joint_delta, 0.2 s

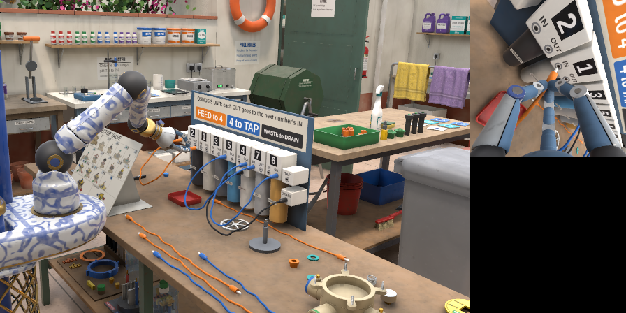R joints 17 46 56 110 54 -56 -2, 670 175 213, 87 -5 -49, 19 -88 43, 2, tips 0 -8 147, 6 4 146, -8 8 148. Torso joints 517. Base. Camera -475 -1553 741, 61 75 -26, 78 -62 4

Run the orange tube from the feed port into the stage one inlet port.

R492508495478512502488498t500505498i497498498m506494496 B500500500
